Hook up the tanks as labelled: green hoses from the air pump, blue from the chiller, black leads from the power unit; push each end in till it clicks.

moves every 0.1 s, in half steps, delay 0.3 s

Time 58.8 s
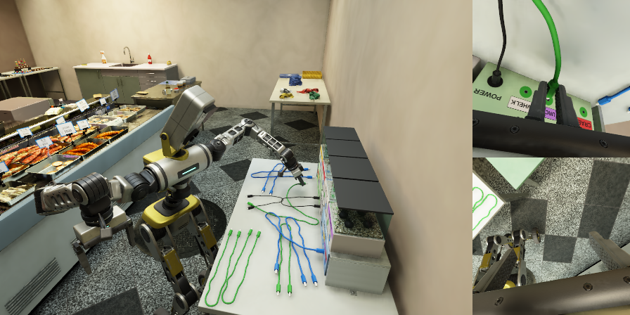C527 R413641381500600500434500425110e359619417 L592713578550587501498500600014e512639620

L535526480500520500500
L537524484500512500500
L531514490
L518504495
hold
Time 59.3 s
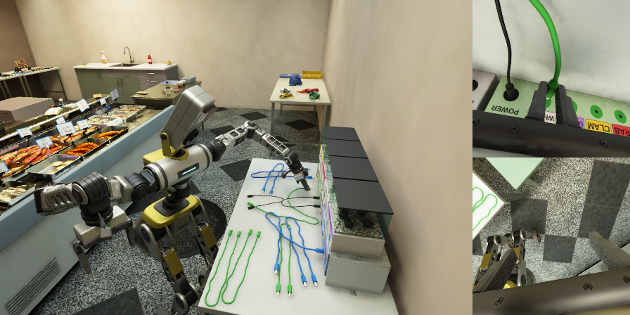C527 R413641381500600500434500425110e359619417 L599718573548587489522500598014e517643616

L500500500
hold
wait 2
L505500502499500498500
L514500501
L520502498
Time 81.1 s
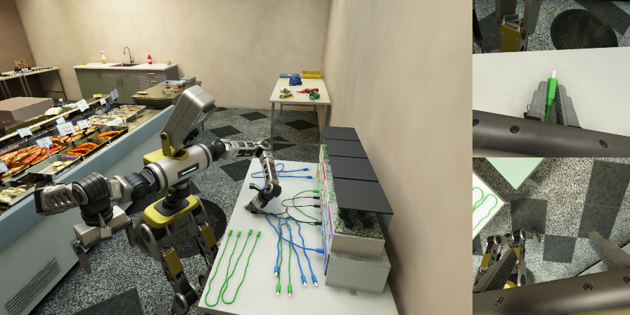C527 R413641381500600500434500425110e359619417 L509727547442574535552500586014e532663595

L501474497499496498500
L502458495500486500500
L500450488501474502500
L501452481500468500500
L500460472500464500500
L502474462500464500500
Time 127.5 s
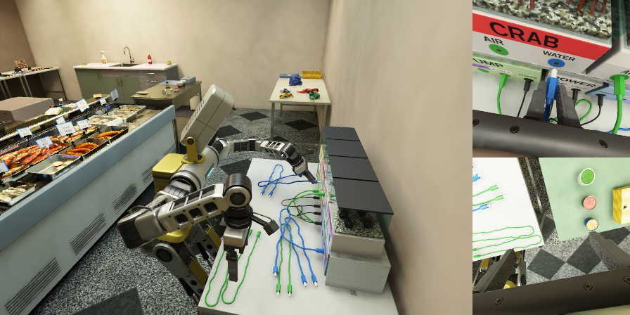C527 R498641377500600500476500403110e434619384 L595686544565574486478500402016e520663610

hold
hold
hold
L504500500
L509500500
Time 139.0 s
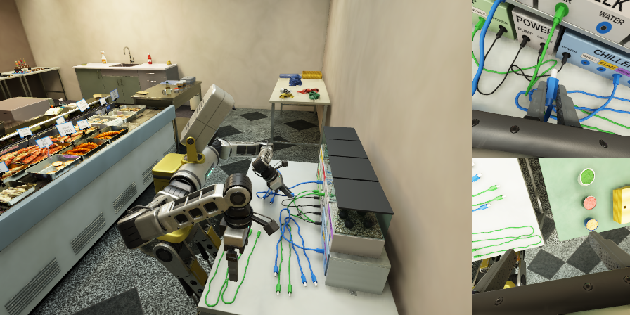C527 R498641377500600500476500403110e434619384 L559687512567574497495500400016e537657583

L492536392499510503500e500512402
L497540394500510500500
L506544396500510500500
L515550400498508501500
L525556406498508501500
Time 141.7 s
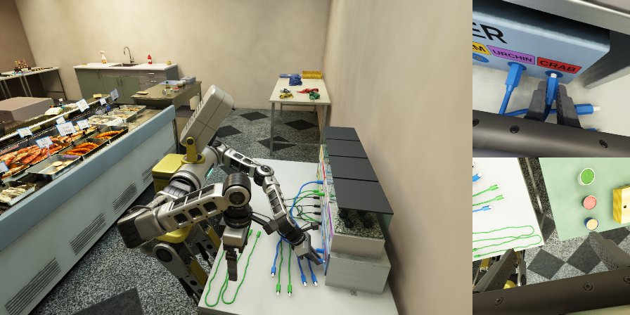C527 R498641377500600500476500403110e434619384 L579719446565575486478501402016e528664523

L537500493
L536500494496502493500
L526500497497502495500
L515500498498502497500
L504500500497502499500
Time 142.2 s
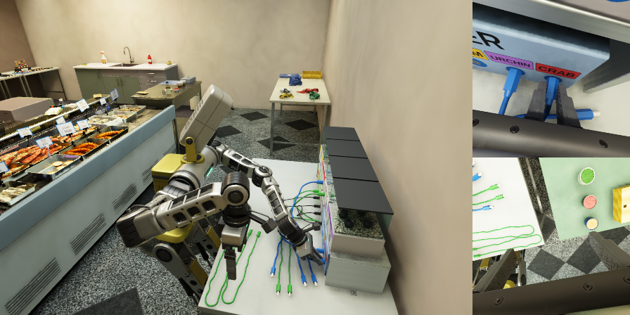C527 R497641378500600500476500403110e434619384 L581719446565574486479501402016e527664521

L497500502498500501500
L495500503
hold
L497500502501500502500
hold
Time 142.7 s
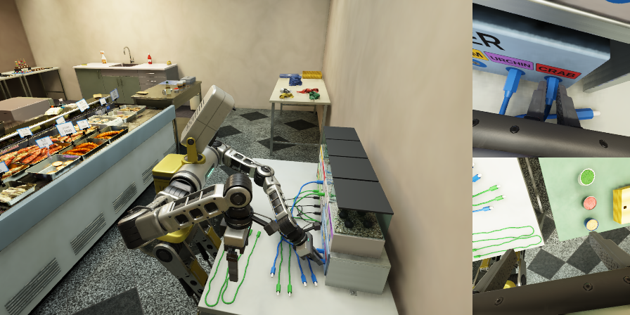C527 R498641377500600500476500403110e434619384 L581719446565575485478500402016e528664523

hold
L495500503501500502516
hold
hold
L500500500
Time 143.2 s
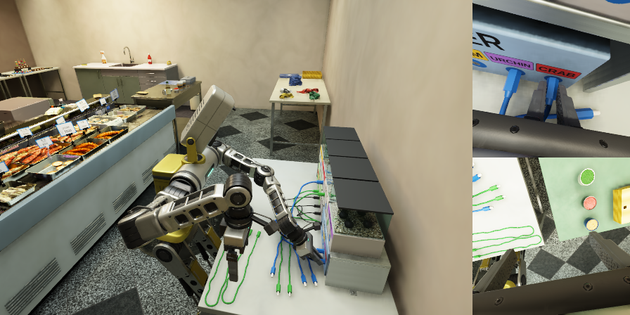C527 R498641377500600500476500403110e434619384 L581719446565575485477500403017e528664523

L497500499
L487496501
L473488509
L454474524
L440462541499498503500
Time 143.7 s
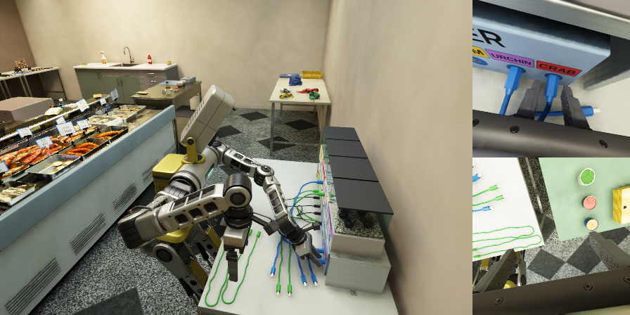C527 R498641377500600500476500403110e434619384 L579719446564575485478500403032e529663524

L439460562501498506500
L444464580503498510500
L452470594502496512500
L458476600503496514500
L461482602504496516500e516484590
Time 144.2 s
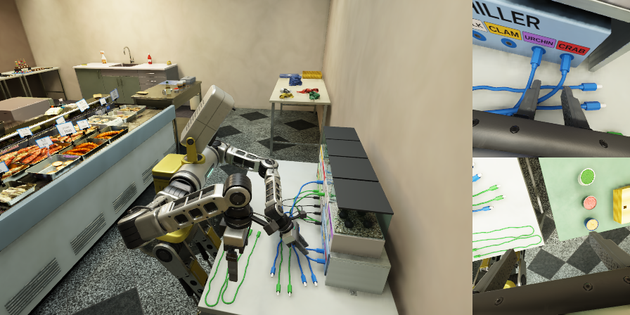C527 R498641377500600500476500403110e434619384 L566711457562577486478500402032e534660534

L465486605504496516500e510484591
L468488606504496516500
L471492608504496516500
L474494609503496517500
L476496608503494517500
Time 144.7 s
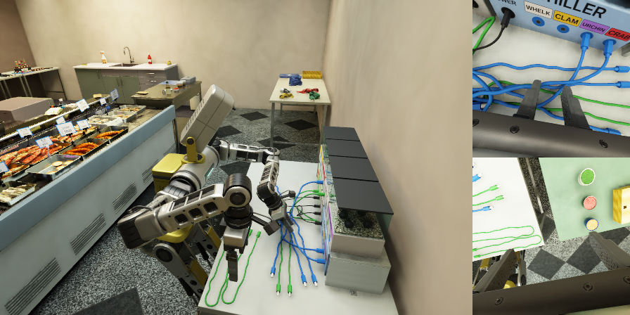C527 R498641377500600500476500403110e434619384 L555705484553584490481500402032e540656558

L479498609504496516500
L479500609504496516500
L480502610503496517500e452484603
L481502609502496515500
L483502608502496515500
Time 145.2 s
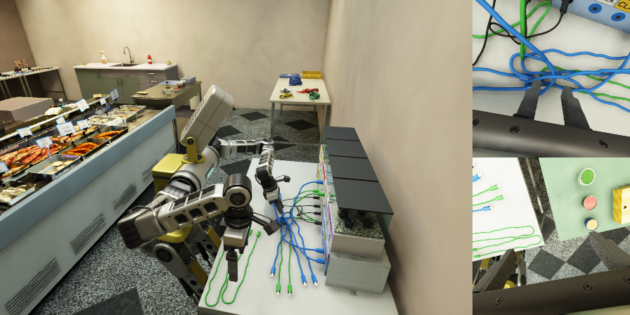C527 R498641377500600500476500403110e434619384 L549704512541591494485500401032e536655585

L486502609503496514500
L488504610503496514500
L489506607502496515500
L490506609502496515500
L493506610502496515500
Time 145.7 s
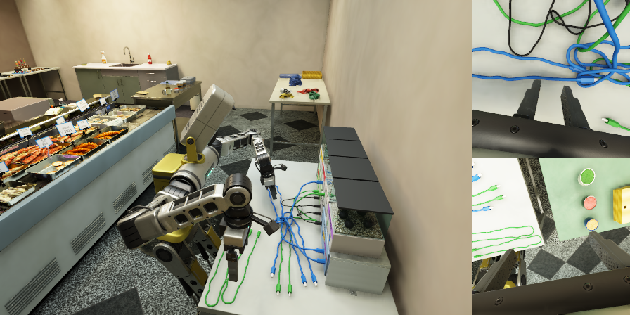C527 R498641377500600500476500403110e434619384 L545704542528596497488500401032e520652612

L495508609502496515500
L496510608502496515500
L498512607502496515500
L499514608502498515500
L501516607503498514500
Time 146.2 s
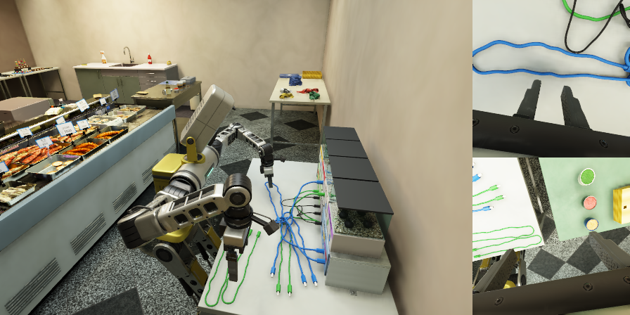C527 R498641377500600500476500403110e434619384 L543706574513599498492499400032e492647631

L504518605502498512500
L508524599500498509500
L508528587501498506500
L507528561e495504503
L504526532e499506503
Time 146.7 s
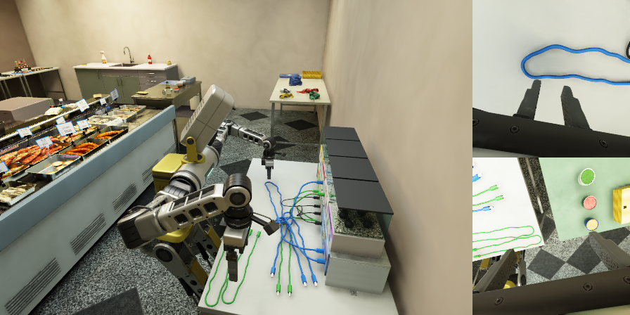C527 R498641377500600500476500403110e434619384 L544710599502600500494500400032e481644634

L502514512e501506502
hold
L500500500
hold
L500502500500500500492
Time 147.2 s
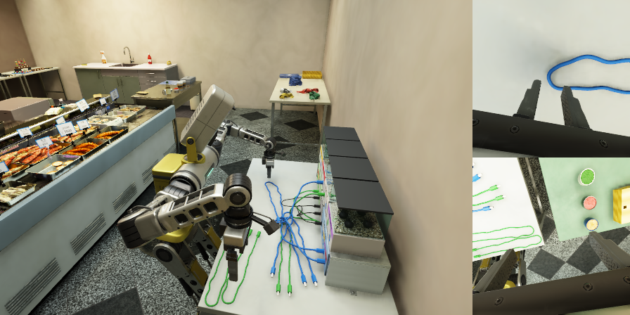C527 R498641377500600500476500403110e434619384 L545716611500600500495500400032e479645634

L501512502500498500500
L502526503500496500500
L502542503500494500500
L500552504500494500500
L499546503500496500500
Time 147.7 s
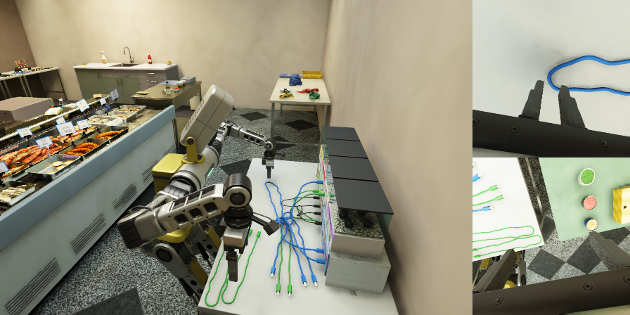C527 R498641377500600500476500403110e434619384 L545718611500600500496500400024e480645634

L498532501
L500516500
hold
hold
L500500500500500500476
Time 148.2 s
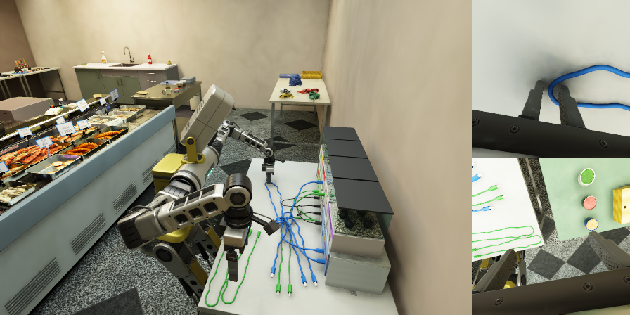C527 R498641377500600500476500403110e434619384 L545729611500600500500500400024e483646634

hold
hold
hold
hold
hold
L497498515
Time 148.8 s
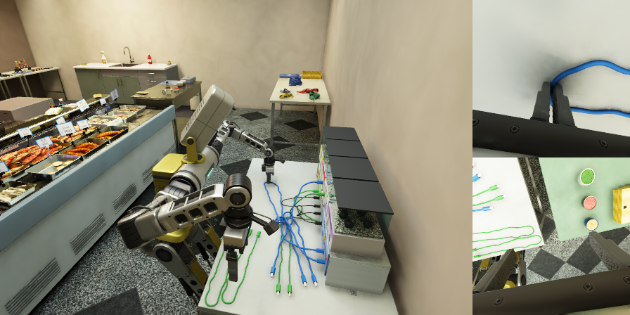C527 R498641377500600500476500403110e434619384 L545729611500600500499500400006e483646634

L493494529
L490490543
L489490550
L488492555
L487496558
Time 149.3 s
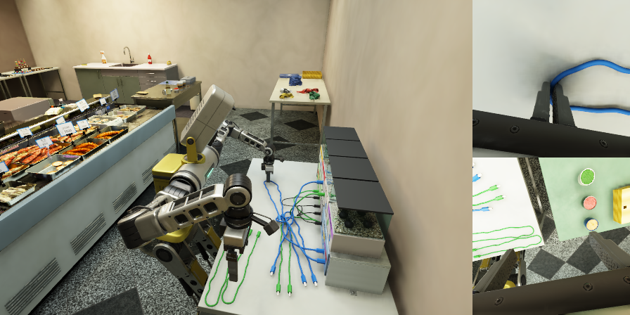C527 R498641377500600500476500403110e434619384 L544728616500600500500500400006e480645634

L485498563
L483500567
L485502559
L488500553
L487500551
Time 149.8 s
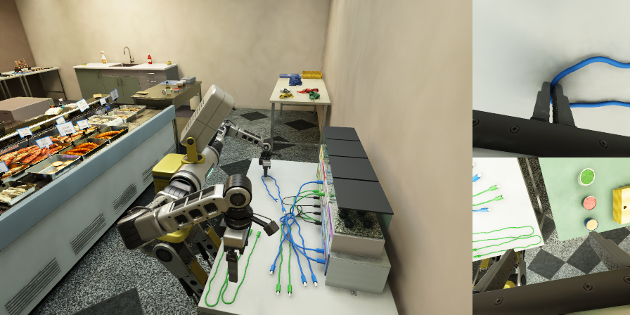C527 R498641377500600500476500403110e434619384 L541726629500600500500500400006e476643635

L487500551
L488500553e489504501
L488500553
L488502553
L487504551
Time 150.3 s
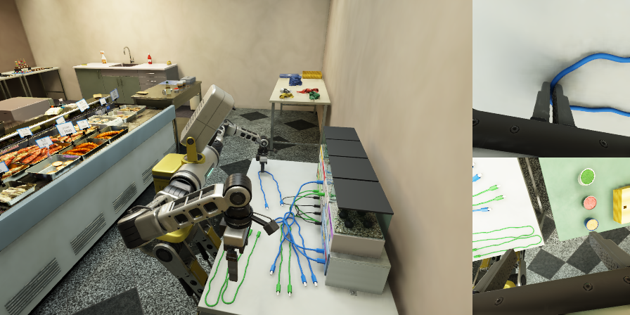C527 R498641377500600500476500403110e434619384 L538726644500600500499500400006e473642635

L490508543
L492510534
L497506520
hold
hold
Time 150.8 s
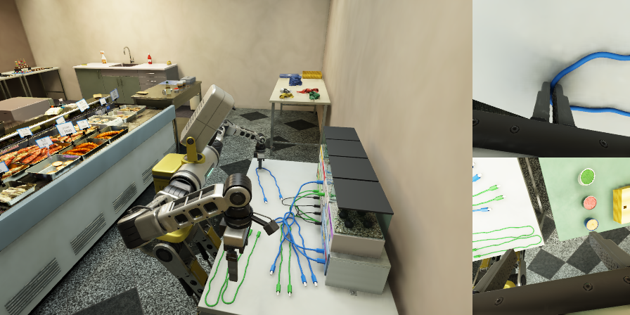C527 R498641377500600500476500403110e434619384 L535728657500600500500500400006e473643635

hold
L500500500500500500528
hold
hold
hold
L500492500
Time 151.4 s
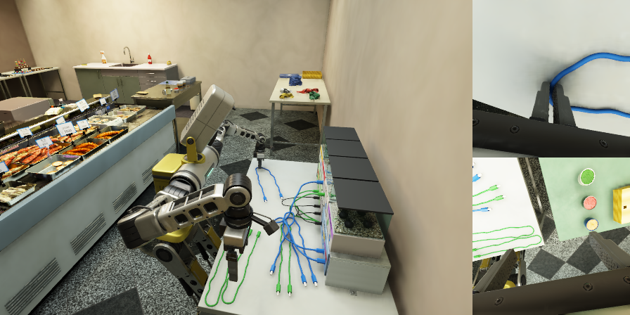C527 R498641377500600500476500403110e434619384 L535728658500600500499500400020e474643635

L500476500
L500454500
L499430498
L499412498
L500406500e479496500
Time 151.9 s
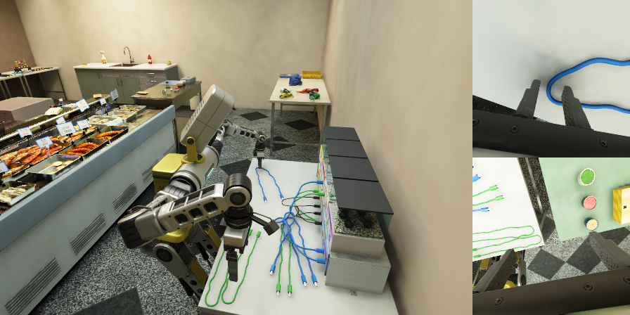C527 R498641377500600500476500403110e434619384 L535725658500600500499500400034e473643635

L500408500e487500501
L500408500e493498499
L500408500e500496500
L500410500e507502501
L502424499
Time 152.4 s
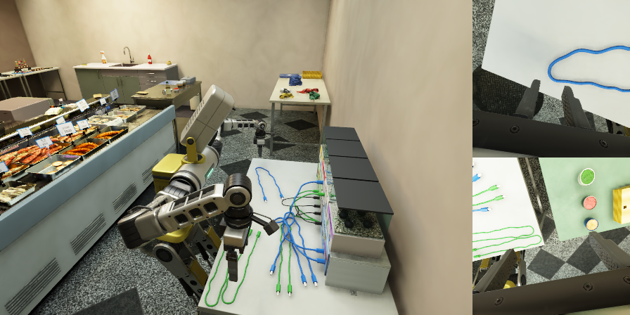C527 R498641377500600500476500403110e434619384 L535699658500600500499500400034e467641635

L500446500
L500468500
hold
hold
L500500500
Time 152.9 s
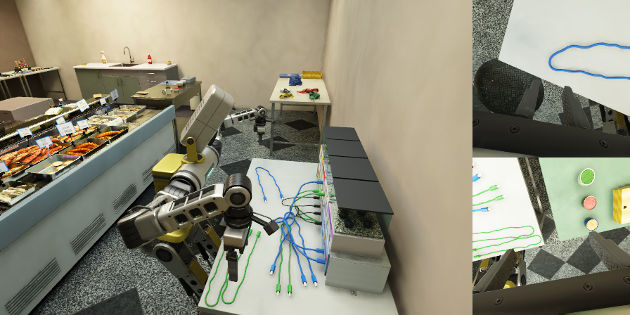C527 R498641377500600500476500403110e434619384 L535681658500600500499500400034e468641635

hold
B496500497
B485500486
B470501470
R493498499 L497498499 B456502456
R493498499 B446502446
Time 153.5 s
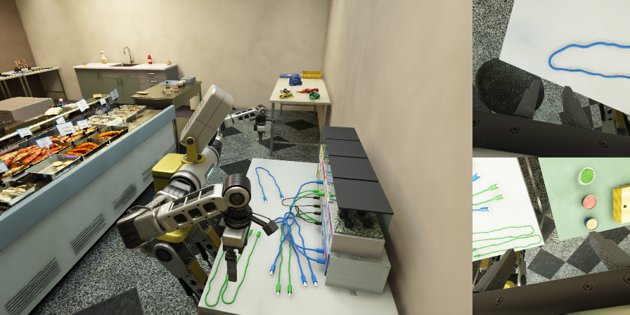C527 R497641377500600500475500403110e433619384 L535681658499600500499500400034e468641635

R496498500 L502500499 B441503441
B442503442
B448503448
B459502458
B473501471
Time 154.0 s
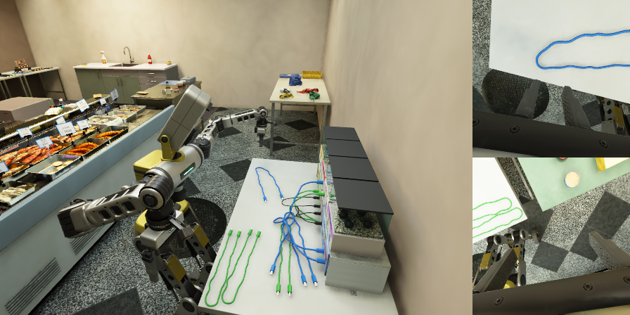C527 R446641377500600500458500409110e390619394 L536681646500600500481500402034e467641636

R506502499 L501502502 B488500487
L501502502
hold
hold
hold
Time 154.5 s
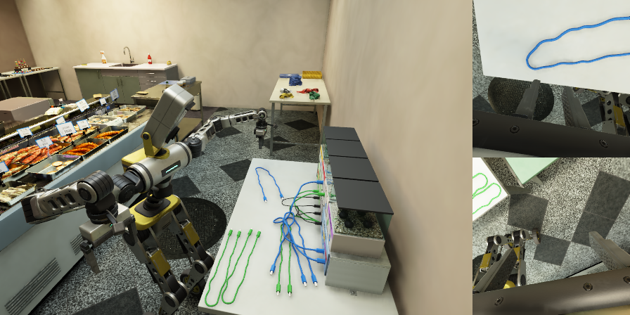C527 R416641383500600500448500414110e357619408 L535681640500600500470500405034e465641638

R500500500
hold
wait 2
L499502487500502500497
L501506469499504498497
L500512452498514492500
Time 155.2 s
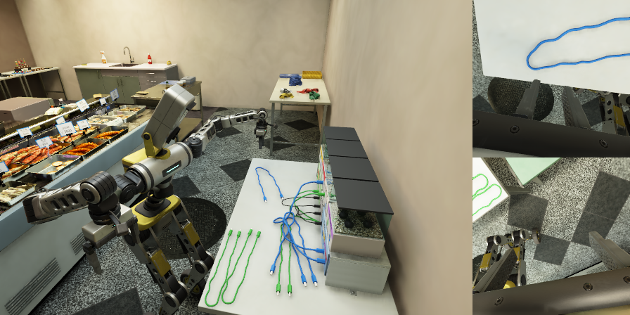C527 R417641382500600500448500414110e358619408 L535681640500600500470500405034e465641638

L502518442494524485500
L500520438493530483500
L501520440490532483500
L501522440488532484500
L501524440488532484500
